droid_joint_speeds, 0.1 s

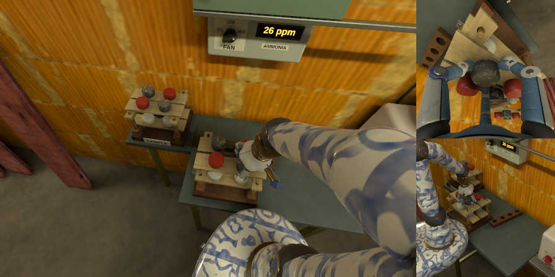R joints 1 -9 24 144 17 31 -97, 323 147 991, 19 17 -97, -31 95 11, 52, tips 0 -33 146, 29 17 146, -31 17 147. Torso joints 543. Base. Head 18 55. Camera 9 173 1556, 55 17 -82, 30 -95 0

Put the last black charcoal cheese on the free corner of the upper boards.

[0.00, -0.03, -0.01, -0.01, 0.01, 0.04, 0.00, 0.60, 0.000, -0.011, 0.001, 0.010, 0.006, -0.001, -0.011, 0.007, 0.001, 0.000, 0.000, 0.000, 0.00, 0.00, 0.00]
